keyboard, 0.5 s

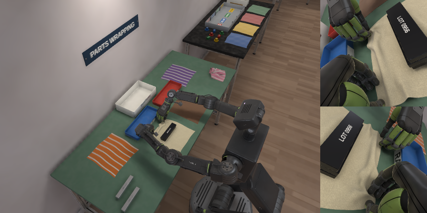R 13 1394 1171, -1 100 0, -67 0 -75, 11, tips 16 37 122, 20 62 124, 4 63 124, -13 63 122, -28 65 109. L -90 1392 1013, 0 100 1, -37 0 -93, 25, tips 15 -27 125, 21 -67 125, 4 -67 125, -12 -67 121, -27 -69 110. Base. Camera 1407, -1 73 69, 100 1 0

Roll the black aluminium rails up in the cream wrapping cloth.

R> a1 x1 thumb -1 -12 5 index 0 5 2 middle 0 0 1 ring 0 -4 0 little 0 -4 0 L> x1 little 0 -1 0
